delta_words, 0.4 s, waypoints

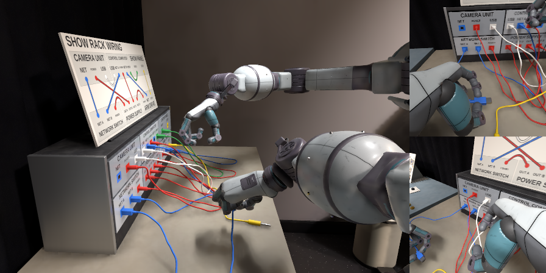R -12 270 884, 12 88 -46, -96 -1 -27, 21, tips 24 29 134, 25 87 135, 9 54 93. L 77 405 703, -8 87 48, 99 1 14, 1, tips 26 -42 133, 35 -71 135, 9 -57 77. Base. Camera 1275, 0 26 97, 100 1 0

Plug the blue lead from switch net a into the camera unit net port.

R down 1 close 1t500500500m500500500 L left 90 up 68 near 15 ccw 15 close 1t502489495i494511493m500500500 B500500500
